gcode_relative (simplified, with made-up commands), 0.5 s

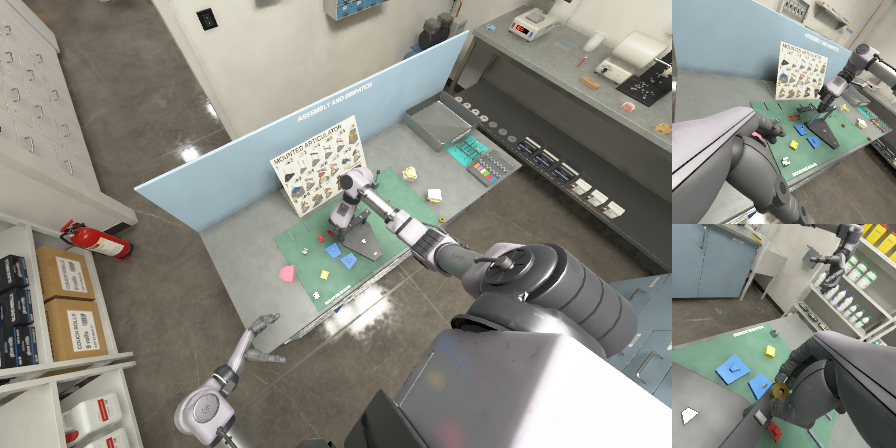R 404 -319 148, -1 3 -100, -15 99 4, 19, tips 15 30 124, 22 63 126, 5 64 125, -12 41 58, -27 39 53. L 298 93 244, -50 -67 -55, -86 47 21, 96, tips 15 12 123, 26 -105 124, 5 -106 125, -16 -106 122, -40 -102 103. Base. Head -48 66. Camera 200 -44 962, 27 -30 -91, -74 -67 0

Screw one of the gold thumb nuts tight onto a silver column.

T1 G91 G1 X0.7 Y1.1 Z0.4 A-0.1 B0.0 C-52.9 S3.5
T1 M100 (thumb) 0.0 4.8 -2.4
T1 M100 (index) -1.0 -1.6 -0.6
T1 M100 (middle) 0.0 -2.5 -0.9
T1 M100 (ring) -0.2 2.1 -1.9
T1 M100 (little) -0.2 0.7 -1.0
